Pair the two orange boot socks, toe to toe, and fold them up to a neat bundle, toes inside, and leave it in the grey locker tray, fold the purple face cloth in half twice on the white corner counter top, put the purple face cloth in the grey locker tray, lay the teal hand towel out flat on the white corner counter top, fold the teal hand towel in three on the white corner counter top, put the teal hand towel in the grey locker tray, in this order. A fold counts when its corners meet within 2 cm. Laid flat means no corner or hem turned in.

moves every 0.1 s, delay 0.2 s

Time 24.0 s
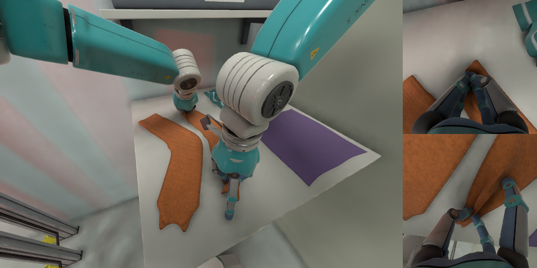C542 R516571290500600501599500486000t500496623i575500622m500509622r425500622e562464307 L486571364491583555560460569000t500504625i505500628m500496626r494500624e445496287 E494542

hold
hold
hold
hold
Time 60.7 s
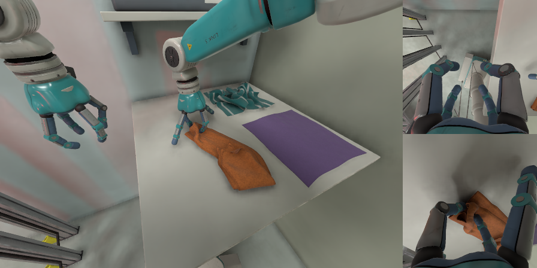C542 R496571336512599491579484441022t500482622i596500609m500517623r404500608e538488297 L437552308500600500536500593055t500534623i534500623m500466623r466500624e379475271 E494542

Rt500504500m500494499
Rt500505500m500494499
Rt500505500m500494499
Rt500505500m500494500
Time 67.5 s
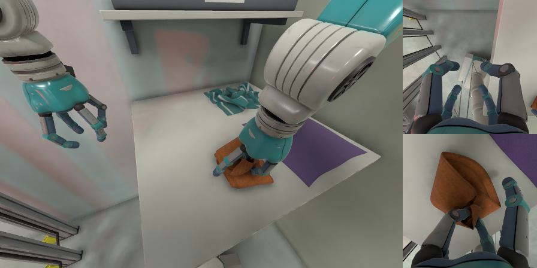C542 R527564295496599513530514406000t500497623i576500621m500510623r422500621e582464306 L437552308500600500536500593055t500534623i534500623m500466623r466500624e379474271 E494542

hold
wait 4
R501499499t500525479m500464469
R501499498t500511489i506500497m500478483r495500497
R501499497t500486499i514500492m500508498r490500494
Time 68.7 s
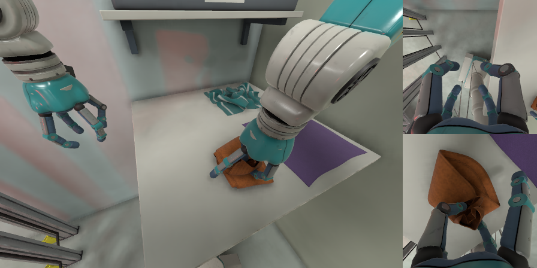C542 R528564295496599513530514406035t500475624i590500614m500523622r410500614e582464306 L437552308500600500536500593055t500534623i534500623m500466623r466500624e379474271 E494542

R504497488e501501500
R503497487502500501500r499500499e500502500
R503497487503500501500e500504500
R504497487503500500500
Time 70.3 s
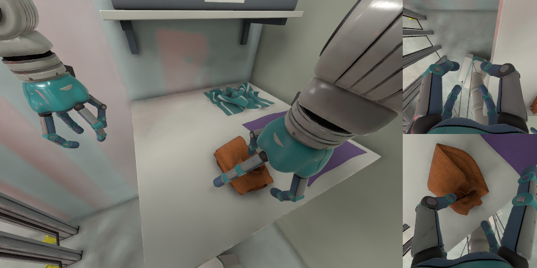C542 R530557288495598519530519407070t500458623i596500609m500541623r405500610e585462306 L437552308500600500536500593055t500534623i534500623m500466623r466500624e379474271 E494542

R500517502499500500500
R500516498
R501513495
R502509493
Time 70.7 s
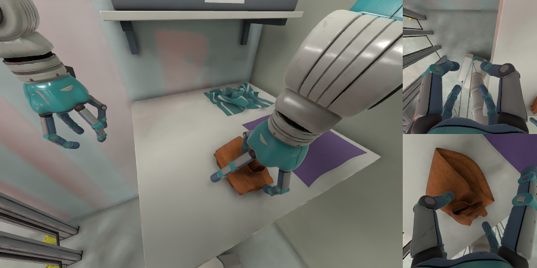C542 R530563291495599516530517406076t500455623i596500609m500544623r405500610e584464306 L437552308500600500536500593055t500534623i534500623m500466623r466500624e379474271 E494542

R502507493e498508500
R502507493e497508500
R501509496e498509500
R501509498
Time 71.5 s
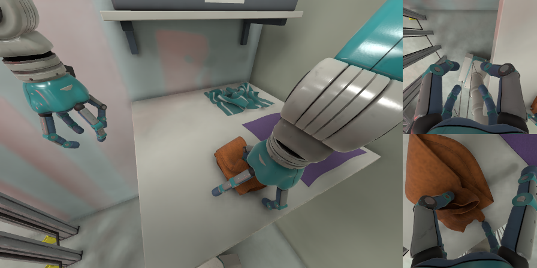C542 R530570288495599516530517406075t500455623i596500609m500543622r405500610e583472306 L437552308500600501536500593055t500534623i534500623m500466623r466500624e379474272 E494542

hold
Rm500503502
R500501500t500505500m500495501
R500501501
R499501502t500505500
R499501503t500505500m500495501
R499501503t500505500m500495501
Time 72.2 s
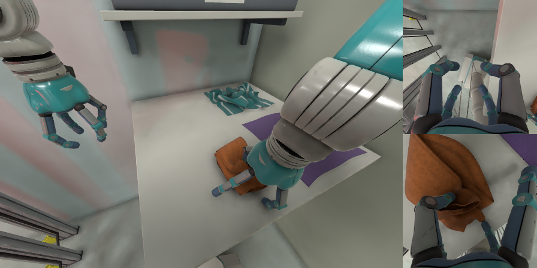C542 R530570288495599516530516406071t500458623i596500609m500542623r405500610e583472306 L437552308500600500536500593055t500534623i534500623m500466623r466500624e379474272 E494542

R500501504t500505500
R500501504t500505500m500495500
R500501503t500505500m500495500
R499502503t500505500
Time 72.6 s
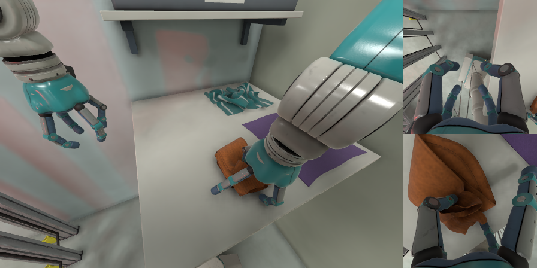C542 R530570289495599516530517406061t500463623i596500609m500537623r405500610e583472306 L437552308500600500536500593055t500534623i534500623m500466623r466500624e379474272 E494542

R499501503t500505500m500496501
R500501503t500505500m500496501
R500501502t500506500m500496501
R500501502t500506500m500496501
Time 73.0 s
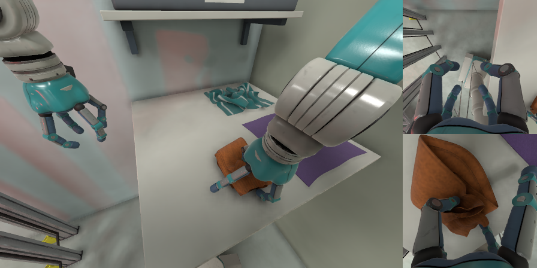C542 R530570291495599516530517406051t500468623i596500609m500532623r405500610e583472306 L437552308500600500536500593055t500534623i534500623m500466623r466500624e379474272 E494542

R500501502t500506499m500496500
R500502502t500506499m500495500
R500502502t500506500m500495500
R500501502t500505500m500496500
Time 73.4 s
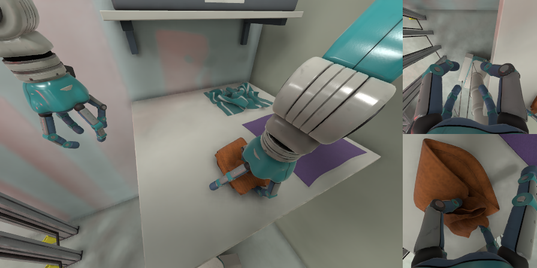C542 R529570292495598517530518406041t500473624i596500609m500527623r405500610e583472306 L437552308500600500536500593055t500534623i534500623m500466623r466500624e379474272 E494542

R500501502t500499500m500496500
R500502501t500498500m500495500
R500502501m500495500
R500502502m500495500
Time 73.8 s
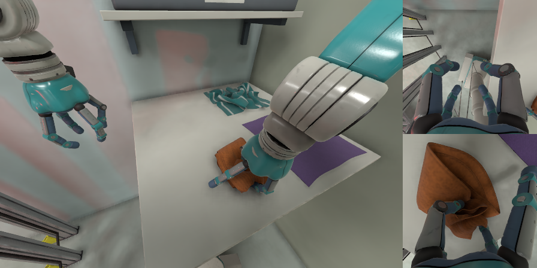C542 R529570293495598517530518406033t500477623i596500609m500523623r405500610e583472306 L437552308500600500536500593055t500534623i534500623m500466623r466500624e379474272 E494542

R500502503m500495500
R500502503m500495500
R500502503m500495500
R500502503m500494500
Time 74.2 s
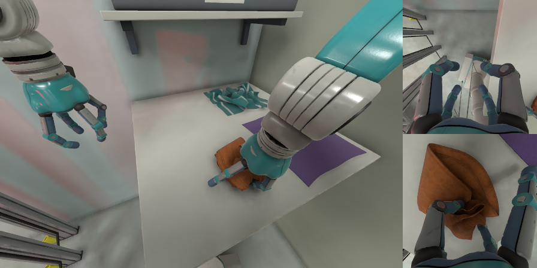C542 R528571294495598517530518406027t500477622i596500609m500518623r405500610e583472306 L437552308500600501536500593055t500534623i534500623m500466623r466500624e379474272 E494542

R500502503m500494500
R500502503m500494499
Rm500493499
Rm500493499
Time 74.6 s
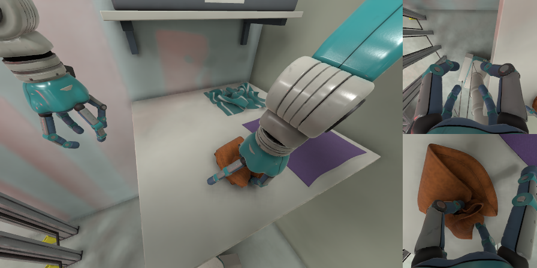C542 R528571295495598517530518406022t500478622i596500609m500513624r405500610e583471306 L437552308500600501536500593055t500534623i534500623m500466623r466500624e379474272 E494542

hold
Rm500493500
Rm500492501
Rm500492500
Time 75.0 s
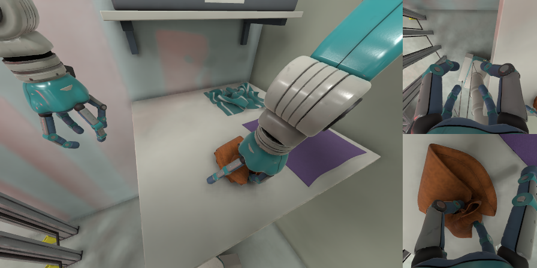C542 R528571295495598517530518406018t500477622i596500609m500508624r405500610e583471306 L437552308500600500536500593055t500534623i534500623m500466623r466500624e379474272 E494542

Rt500506498i499500501m500486492r499500499
Rt500517493i495500504m500474478r502500501
Rt500526486m500466464r504500504
Rt500526485i495500504m500468464r506500505
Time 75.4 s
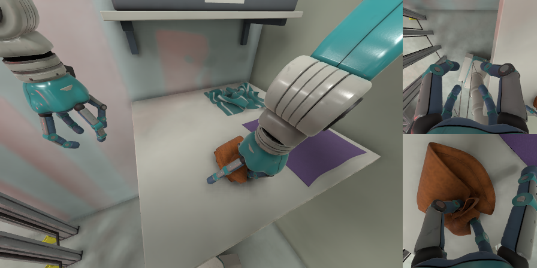C542 R528571295495598517530518406013t500476622i596500609m500502625r405500610e583471306 L437552308500600501536500593055t500534623i534500623m500466623r466500624e379474272 E494542

Ri495500504m500468466r505500504
Ri495500504r505500503
Rt500523487i494500504r504500503
Ri494500504
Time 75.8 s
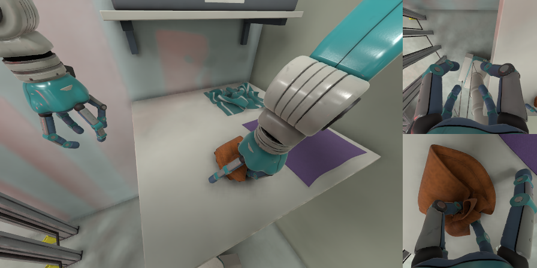C542 R528571296494598518530518406007t500480621i590500613m500500622r411500615e583471306 L437552308500600500536500593055t500534623i534500623m500466623r466500624e379474272 E494542

R501495499i494500504r504500502e497492501
R499481502i494500503r501500501
R497468505i495500503r501500501
R497462507r502500501
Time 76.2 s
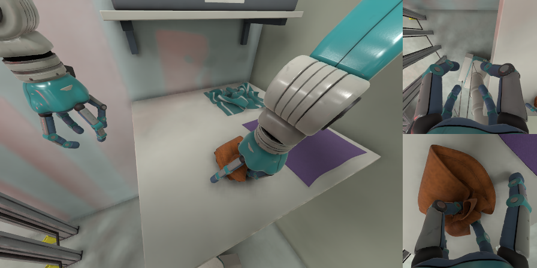C542 R528570296495598517530518406007t500480621i584500618m500499622r415500618e582470306 L437552308500600500536500593055t500534623i534500623m500466623r466500624e379474271 E494542

R498469505i497500502r501500500
R498483503i498500501r499500499e500484499
Ri499500500
hold
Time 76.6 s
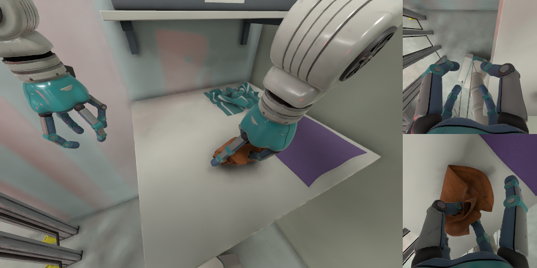C542 R527557298495598517530518406007t500480621i579500621m500500622r419500620e584459306 L437552308500600500536500593055t500534623i534500623m500466623r466500624e379474272 E494542

Ri499500500
Ri498500501
hold
R499486502
R497462507
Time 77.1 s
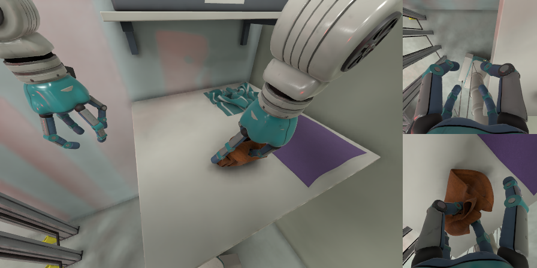C542 R527556299495598517530517406007t500480621i577500621m500500622r419500620e583458306 L437552308500600500536500593055t500534623i534500623m500466623r466500624e379475271 E494542

R493446513e506456490
R490442517501499501500e505455487
R488444520502498501500e505462487
R486446524503498501500e504469488
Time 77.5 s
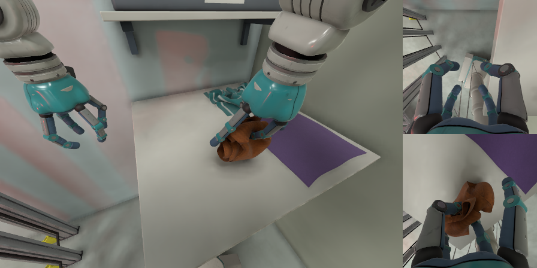C542 R525543302495598517530518406007t500480621i576500622m500500622r419500620e585447303 L437552308500600500536500593055t500534623i534500623m500466623r466500624e379474271 E494542

R486447526504497502500e504474488
R489447527504497502500e506478488
R494447527505497502500e509480487
R500447527506498502500e512482486
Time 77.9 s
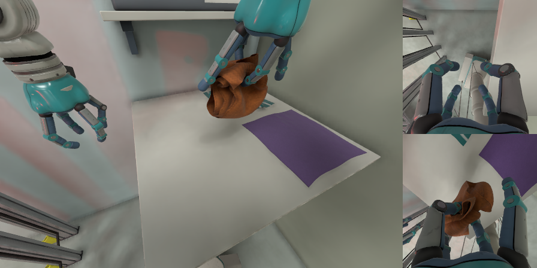C542 R520520312492597521533522408007t500480621i575500622m500499622r419500620e587432298 L437552308500600500536500593055t500534623i534500623m500466623r466500624e379474271 E494542

R505447527507498503500e516484485
R511447527508499503500
R515449528509499503500
R516450529509499503500
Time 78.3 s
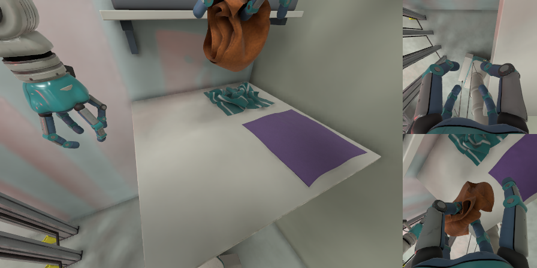C542 R519498324488595529536531412007t500480621i575500622m500499622r419500620e592424292 L437552308500600500536500593055t500534623i534500623m500466623r466500624e379474271 E494542

R517454534509499502500
R517460539510500501500
R518469545511501500500
R517477550512501498500m500469467e496501503
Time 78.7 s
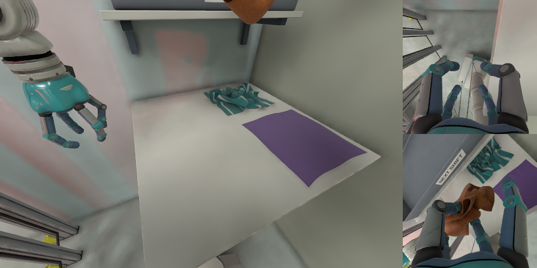C542 R525477338483590540535544417007t500479621i575500622m500499622r419500620e600421286 L437552308500600500536500593055t500534623i534500623m500466623r466500624e379474271 E494542

R517483553512502497500e491503507
R517486553512502497500e489506510
R517490554512502497500t500524486e488509512
R516493555512502497500e484511514
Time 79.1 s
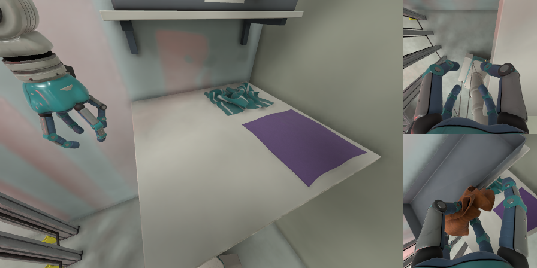C542 R532466360486582555535556425007t500479621i575500622m500499622r419500620e598421288 L436552308500600500536500593055t500534623i534500623m500466623r466500624e379474271 E494542

R513499556511502498500
R510506556510501499500
R508514555509500500500m500470468
R506522552509500501500
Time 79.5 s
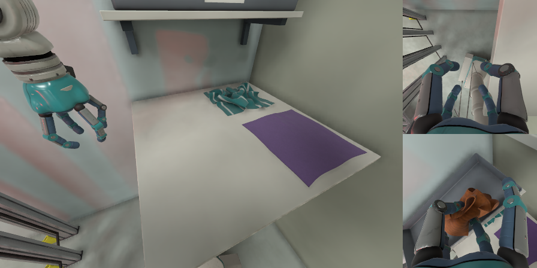C542 R539464385490573568536566434007t500479622i575500622m500498621r419500620e592427294 L437552308500600500536500593055t500534623i534500623m500466623r466500624e379474271 E494542

R505526539504501500500
R504526519496501498500
R503524502491501497500m500470469
R503523493490501497500
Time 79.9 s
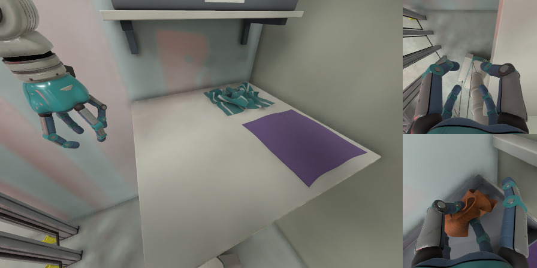C543 R542472406491566574536572440007t500478622i575500622m500498621r419500620e580440302 L437552308500600500536500593055t500534623i534500623m500466623r466500624e379474271 E494542

R503523490490501497500
R503523490490501497500
R502518492492500497500
R501507496496500498500
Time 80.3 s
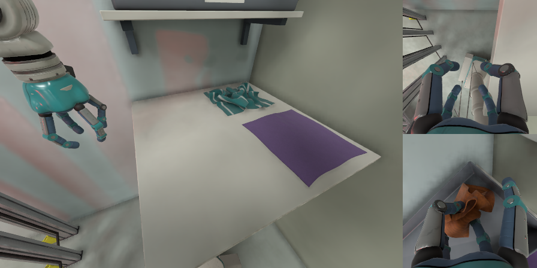C542 R544483406495576564538561430007t500479622i575500622m500498621r419500620e575446305 L437552308500600500536500593055t500534623i534500623m500466623r466500624e379474271 E494542

hold
hold
hold
hold
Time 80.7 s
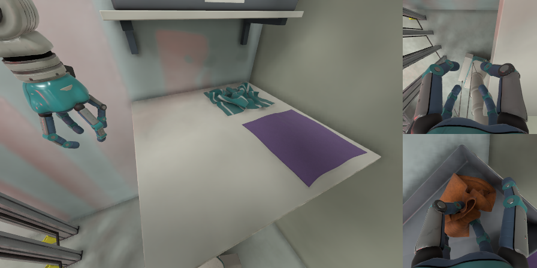C542 R544488404498581559539555426007t500479621i575500622m500498621r419500620e573448305 L437552308500600500536500593055t500534623i534500623m500466623r466500624e379474271 E494542

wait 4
R501498498
hold
hold
hold
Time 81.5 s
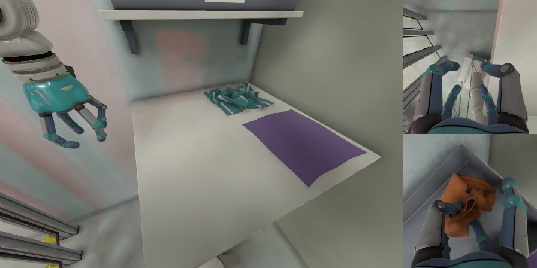C542 R544488404498581559539555426007t500479621i575500622m500498621r419500620e573448305 L437552308500600500536500593055t500534623i534500623m500466623r466500624e379474271 E494542

hold
R500498499
hold
hold
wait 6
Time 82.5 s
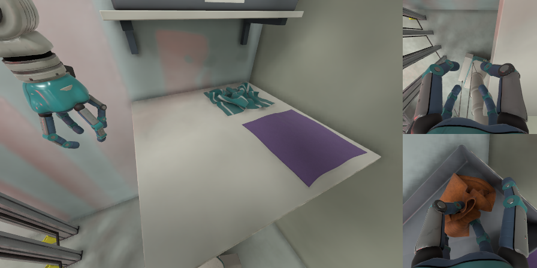C542 R544488404498581559539555426007t500479621i575500622m500498621r418500620e573448305 L437552308500600500536500593055t500534623i534500623m500466623r466500624e379474271 E494542

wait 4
Rt500522488i502500499m500473473r498500498
R500498499t500511495i510500494m500493490r495500496
Rt500498500i513500492m500519500r490500493
Rt500493502i517500489m500528502r489500492
Rt500490503i513500491m500528502
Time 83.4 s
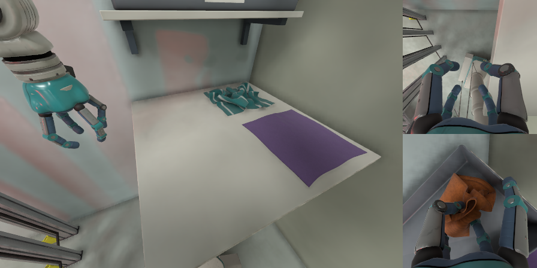C542 R544488404498581559539555426008t500479621i578500621m500500622r419500620e573448305 L437552308500600500536500593055t500534623i534500623m500466623r466500624e379474271 E494542

Rt500493502
Rt500498500i503500497m500507500
hold
Ri503500498m500498500r496500497
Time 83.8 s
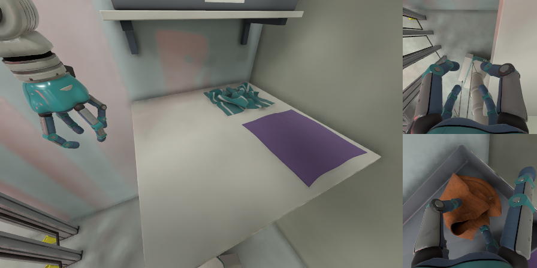C542 R544488404498581559539555426044t500471624i595500610m500528623r412500615e573448305 L437552308500600500536500593055t500534623i534500623m500466623r466500624e379474271 E494542

Ri502500498
Ri503500497
Ri501500499r497500497
Rr497500497
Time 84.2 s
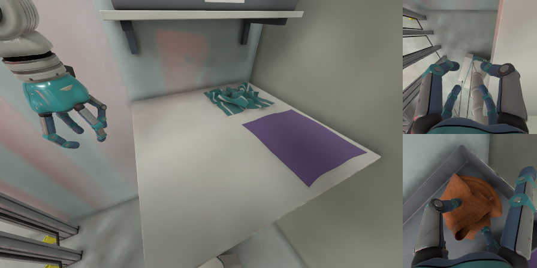C542 R544488404498581559539555426044t500472623i595500610m500529623r410500614e573448305 L437552308500600500536500593055t500534623i534500623m500466623r466500624e379474271 E494542

Rr497500497
Rr494500494
hold
hold
Rr497500497
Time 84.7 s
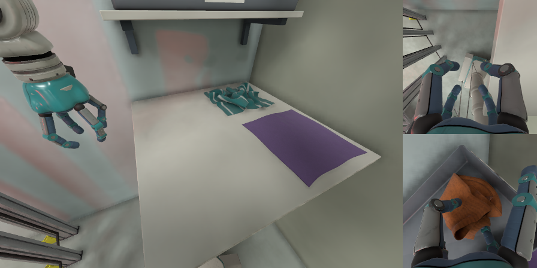C542 R544488404498581559539555426044t500472623i596500609m500528623r408500612e573448305 L437552308500600500536500593055t500534623i534500623m500466623r466500624e379474271 E494542

R500486497501500501500r497500497
R499463495504500503500
R496452484504499504500
R493461467500498505500
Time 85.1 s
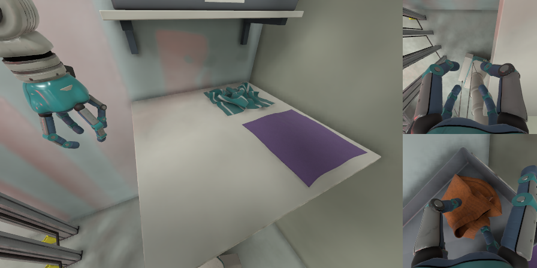C543 R544484403497580560539556427044t500472623i596500609m500528623r407500612e574447305 L437552308500600500536500593055t500534623i534500623m500466623r466500624e379474271 E494542

R490476453495498505500
R489488447491498504500
R487495444489498504500e526480483
R487498443489498504500
